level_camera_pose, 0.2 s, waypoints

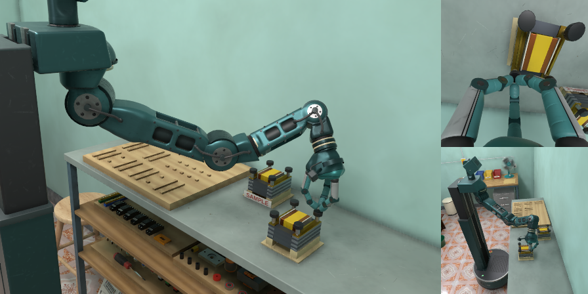R 293 541 999, 0 100 1, -45 0 89, 5, tips 0 -11 150, 10 6 150, -9 5 150. Base. Camera 665, 2 36 93, 100 -5 0
R573635500500600501455500589005t500500500i500500500m500500500 B500500500

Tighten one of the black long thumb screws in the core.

R573635499500600501418499557000t500499501i499500500m500500501
